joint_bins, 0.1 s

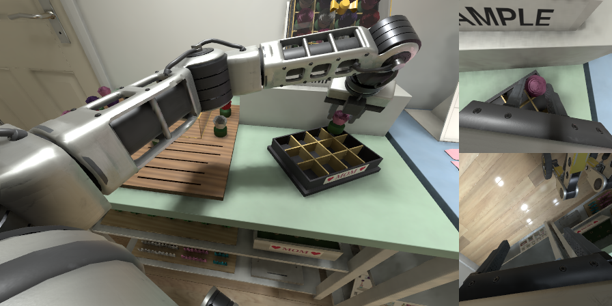R joints 133 105 -105 141 -75 115 -139, 221 -360 93, 0 0 -100, 0 100 0, 110. L joints 91 7 -80 66 -120 86 64, 617 22 93, 49 6 -87, 12 -99 0, 39. Torso joints 226. Base. Head 32 42. Camera 111 44 345, 62 39 -68, 53 -85 0

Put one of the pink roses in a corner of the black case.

128 128 128 128 128 128 128 255 126 128 127 128 127 126 129 68 128 128 128 128 128 128
